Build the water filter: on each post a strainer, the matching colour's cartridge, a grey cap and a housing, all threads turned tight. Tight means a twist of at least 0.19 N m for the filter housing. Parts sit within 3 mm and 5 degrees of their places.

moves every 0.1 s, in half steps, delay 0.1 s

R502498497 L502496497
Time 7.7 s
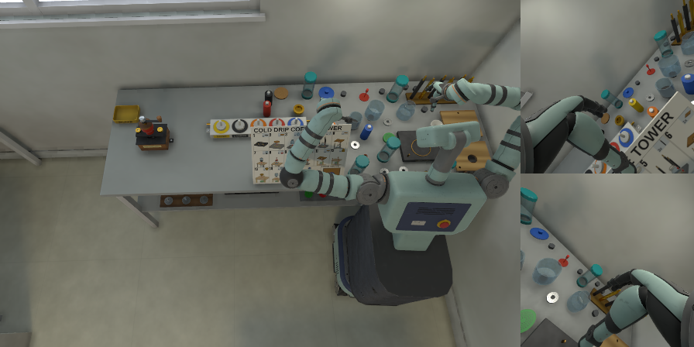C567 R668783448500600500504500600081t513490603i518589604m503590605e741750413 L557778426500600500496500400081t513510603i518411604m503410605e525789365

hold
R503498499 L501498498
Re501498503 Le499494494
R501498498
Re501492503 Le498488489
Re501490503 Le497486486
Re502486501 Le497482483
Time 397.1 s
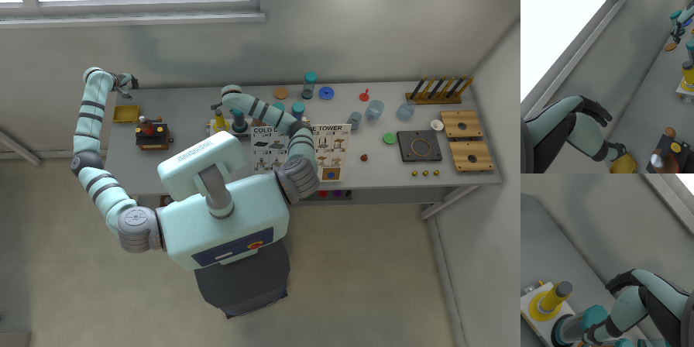C567 R460798454500600500483500599069t512498604i518580605m504581605e533768400 L369766443500600500478500403040t513487605i518434605m504435605e360736353

R504496498 B478475578
B478475579
B478475578
B478475577
B479475575
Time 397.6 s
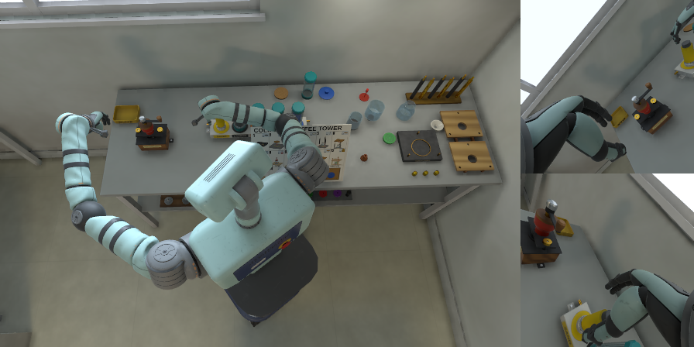C567 R438798440500600500457500590069t512498604i518580605m504581605e521768408 L352766405500600500505500400040t513487605i518434605m504435605e370736312

B480477572
B481479568
B482480563
B484482557
B486484549
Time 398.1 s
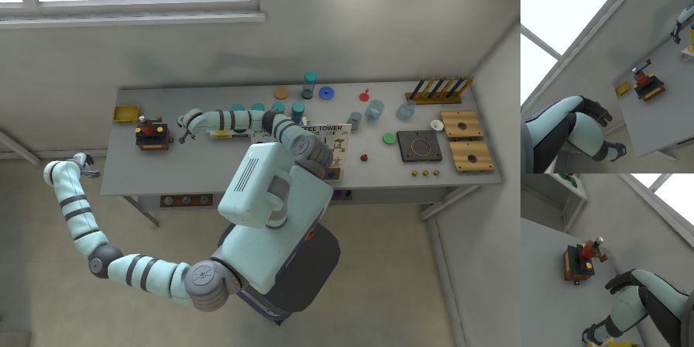C567 R418798419500600500433500574069t512498604i518580605m504581605e508768413 L347766360500600500534500406040t513487605i518434605m504435605e389736280

B488487542
B490490534
B492492525
B495495516
B498498507
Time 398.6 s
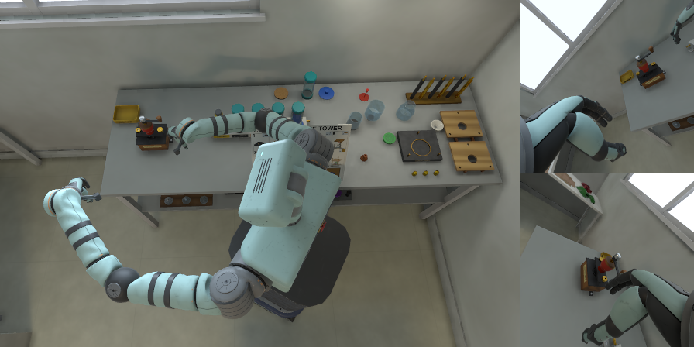C567 R412798408500600500423500564069t512498604i518580605m504581605e501768414 L349766340500600500546500411040t513487605i518434605m504435605e403736264

hold
hold
hold
hold
hold
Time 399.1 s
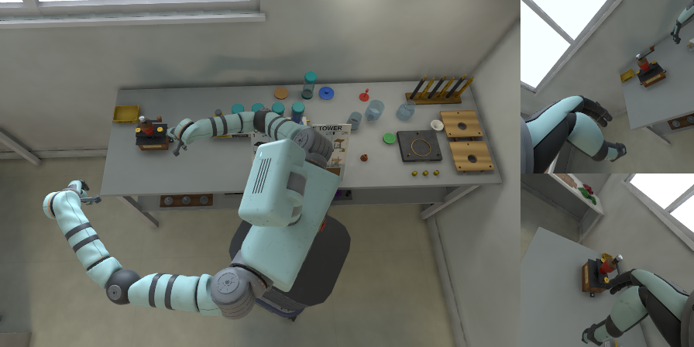C567 R411799408500600500423500564069t512498604i518580605m504581605e500768414 L349766339500600500547500412040t513487605i518434605m504435605e405736263

R524496525t500497500i500503500m500503500
R546498554
R565498576
R578498592
R583498595
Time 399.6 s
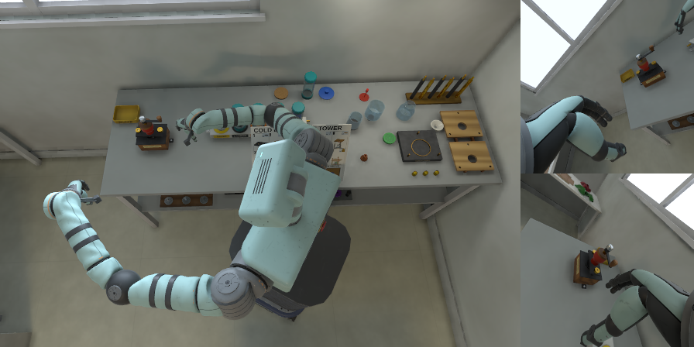C567 R422798421500600500423500564075t512495604i518583605m504583605e510768420 L349766339500600500547500412040t513487605i518434605m504435605e404736263

R586496592
R587496590
R589498587
R591500584
R595500581
